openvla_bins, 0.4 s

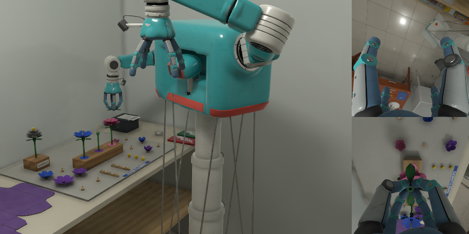R -300 -46 2102, -2 95 31, 26 30 -92, 11, tips 0 -11 123, 11 0 123, 0 13 122, -12 0 123. L -44 -121 1094, 0 96 29, -57 -23 78, 126, tips 0 73 123, 73 0 123, 0 -73 123, -73 0 123. Base. Camera 1590, 0 -96 -29

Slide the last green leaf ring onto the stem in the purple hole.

111 148 58 127 128 128 0 128 128 128 128 128 128 128 128 128 128 128 128 128 128 128 128 128 128 255 128 128 128 128 128 128 128 128 128 128 128 128 128 128 128
